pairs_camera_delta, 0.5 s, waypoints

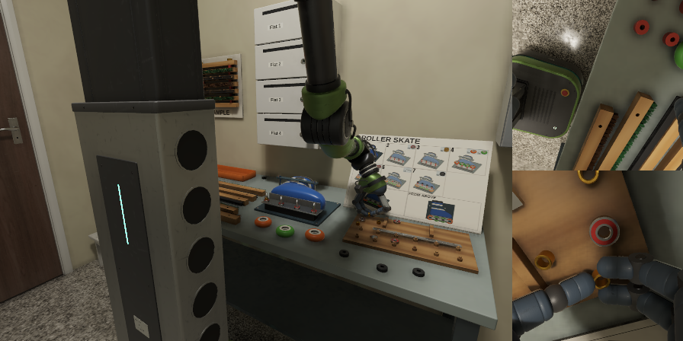R 388 156 947, 3 97 26, -64 -18 75, 1, tips 0 -11 128, 12 8 131, -12 7 130. L -417 -13 1096, 3 97 26, 36 -25 90, 126, tips 0 75 145, 12 -74 147, -12 -74 147. Base. Camera 426, -3 -97 -26

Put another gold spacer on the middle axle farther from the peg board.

R: position x=-83 y=-97 z=-4 rotation rx=-0.7 ry=-14.0 rz=-3.4 grip=-1 thumb thumb_x=+0 thumb_y=+2 thumb_z=-1 index index_x=+0 index_y=-2 index_z=-1 middle middle_x=+0 middle_y=-1 middle_z=-1 | L: position x=-1 y=+0 z=+1 rotation rx=+0.2 ry=+0.1 rz=+0.2 | base forward=+0 left=+0 turn_left=+0.0
